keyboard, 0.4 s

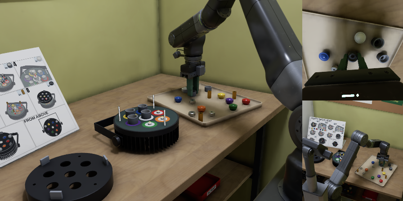R 157 384 1144, 0 100 0, 67 0 74, 29. Base. Camera 414, -1 34 94, 100 4 0

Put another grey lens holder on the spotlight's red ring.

> a10 r57 s21 x29
